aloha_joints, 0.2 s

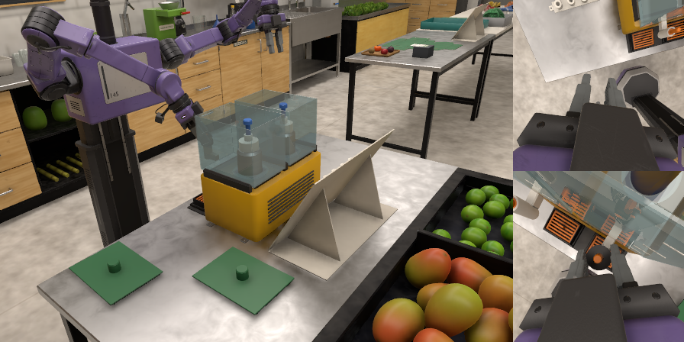R joints 134 16 43 107 -60 -32 38, 533 -5 231, 37 34 -87, 67 -74 0, 37. L joints 132 79 79 96 -31 -128 42, 475 429 427, 27 -12 -96, -40 -92 0, 26. Torso joints 735. Base. Camera 1455 -805 718, -60 66 -45, 76 65 -4
[2.309, 1.374, 1.374, 1.681, -0.542, -2.228, 0.736, 0.27, 2.339, 0.283, 0.744, 1.859, -1.040, -0.557, 0.671, 0.39, 0.735, 0.000, 0.000, 0.000]

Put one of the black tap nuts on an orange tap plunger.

[2.308, 1.375, 1.374, 1.684, -0.543, -2.226, 0.735, 0.27, 2.259, 0.359, 0.834, 1.862, -1.150, -0.658, 0.760, 0.00, 0.736, 0.000, 0.000, 0.000]
